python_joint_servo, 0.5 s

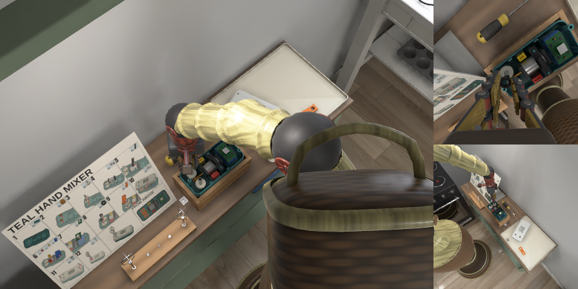R joints -30 5 36 98 0 39 43, 471 252 176, 1 0 -100, -22 -97 -1, 18. Torso joints 312. Base. Camera -38 339 1439, 39 -13 -91, -33 -94 -1
arm.servo_j([-0.517, 0.094, 0.636, 1.708, 0.000, 0.689, 0.743])
arm.gripper.move(0.018)
torso.move(0.312)
base.move(0.000, 0.000, 0.000)

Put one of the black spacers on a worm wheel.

arm.servo_j([-0.516, 0.098, 0.640, 1.708, 0.003, 0.683, 0.746])
arm.gripper.move(0.013)
